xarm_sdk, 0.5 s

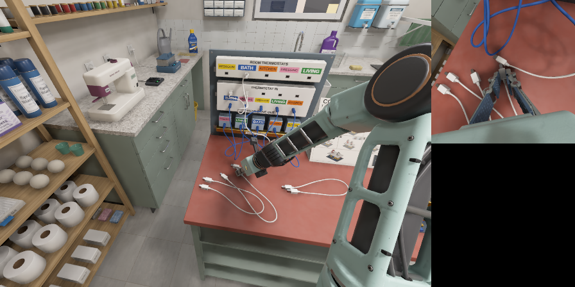R 553 126 24, 42 32 -85, 61 -79 0, 16. Base. Camera 3 149 636, 76 13 -64, 17 -99 0
arm.set_servo_cartesian([553.2, 125.8, 23.9, 179.9, -32.0, 37.5])
arm.set_gripper_position(98)
base.move(0.0, 0.0, 0.0)

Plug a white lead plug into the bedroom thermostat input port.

arm.set_servo_cartesian([524.3, 101.9, 86.2, 181.7, -32.7, 35.7])
arm.set_gripper_position(3)
base.move(-0.1, 0.0, 0.0)
